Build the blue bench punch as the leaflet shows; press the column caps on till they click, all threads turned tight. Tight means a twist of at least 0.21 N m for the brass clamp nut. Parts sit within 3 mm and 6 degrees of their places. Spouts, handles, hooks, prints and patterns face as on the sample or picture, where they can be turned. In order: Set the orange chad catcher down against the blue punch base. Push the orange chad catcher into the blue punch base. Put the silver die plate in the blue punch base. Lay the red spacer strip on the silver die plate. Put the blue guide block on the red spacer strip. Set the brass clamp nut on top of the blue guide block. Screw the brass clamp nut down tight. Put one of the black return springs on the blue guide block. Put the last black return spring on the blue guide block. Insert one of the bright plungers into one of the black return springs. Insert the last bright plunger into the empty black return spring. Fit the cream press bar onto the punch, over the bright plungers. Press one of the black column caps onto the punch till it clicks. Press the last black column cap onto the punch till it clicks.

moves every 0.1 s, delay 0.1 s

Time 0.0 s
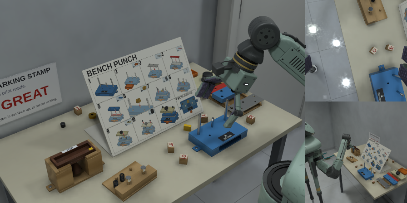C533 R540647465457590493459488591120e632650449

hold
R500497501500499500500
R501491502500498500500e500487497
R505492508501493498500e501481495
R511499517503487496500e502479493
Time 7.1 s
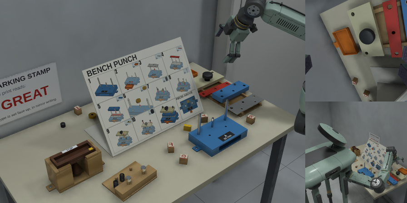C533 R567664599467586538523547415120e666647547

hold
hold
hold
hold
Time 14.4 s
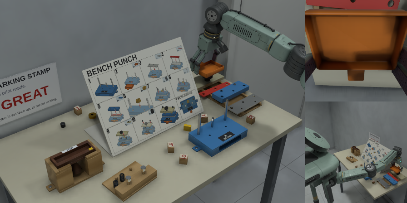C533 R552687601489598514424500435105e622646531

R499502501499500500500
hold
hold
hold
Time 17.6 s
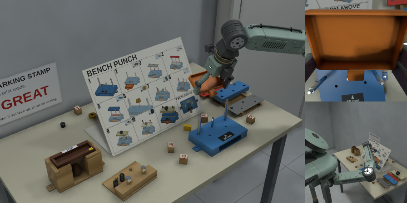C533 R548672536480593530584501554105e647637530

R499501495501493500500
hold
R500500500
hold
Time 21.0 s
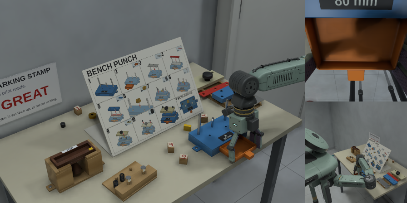C533 R574708494510599486578501562105e653651532

R490500513
R491500511
R494501508500500500514e497496500
Re499497500
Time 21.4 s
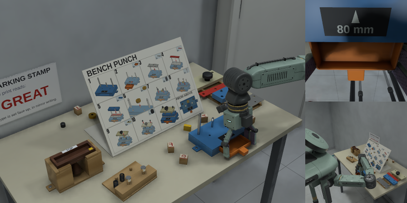C533 R570708499510598486578501562105e650652532

R499500501
hold
hold
hold
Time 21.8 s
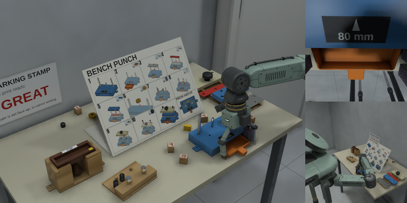C533 R569708500511598486578501562120e650651532

R504500496501500501500
R509502490502500501500
R516504483503500502500
R523506480504500503500e521497497
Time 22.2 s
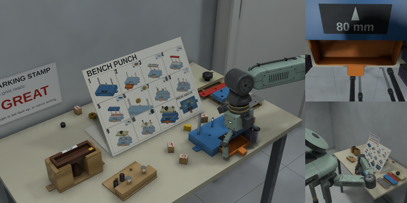C533 R571709497509599488578500562120e651651532

R532506488506500505500
R537504499507500506500
R535502510506500505500
R528500517504500503500
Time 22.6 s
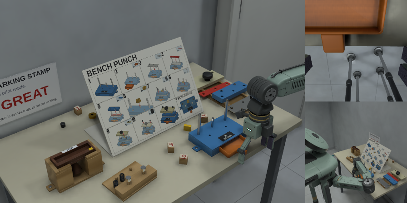C533 R585711494502600497578500562120e664650530

R515500518502500501500
R504501517501500501500
R494501515501500500500
R490500515e493497503
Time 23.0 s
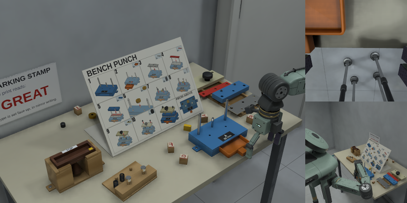C533 R590711500499600500578501562120e677652526

R488500515e491496504
R488500515e490497503
R489500513
R491500511
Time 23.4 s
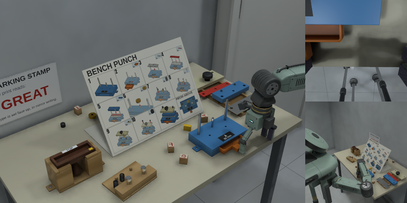C533 R585711507500600500578500562120e673651527

R493499508
R495500506
hold
hold
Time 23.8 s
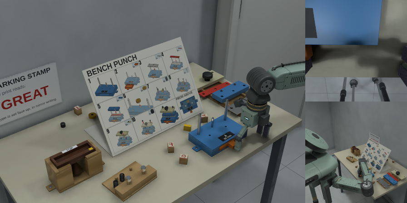C533 R582711510500600500578500562120e671652528

hold
R502493498
R505486497500501500460
R512483503500507500460
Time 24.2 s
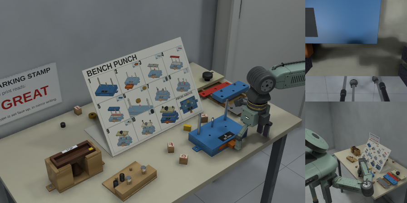C533 R583709509500600500578500562120e671651528

R519486512500513500460
R527487523500521500460e532491485
R533487529500526500460e537491481
R534487533500529500500e536490479
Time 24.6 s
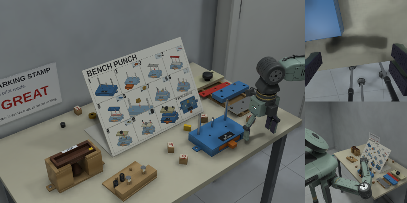C533 R592703515500600500590500543093e680649524

R532488534500530500500
R526488536500531499500
R518487536500530499500
R508487538500530500500e500487497
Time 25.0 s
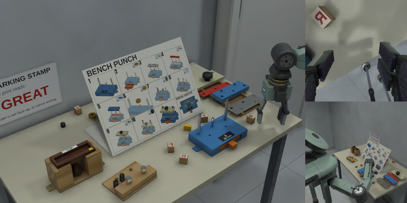C533 R604698529500600500600500502066e692646516

R499488538500530500500e491486503
R489487539500530500500e481485509
R481487541501531499500
R476488540501530499500
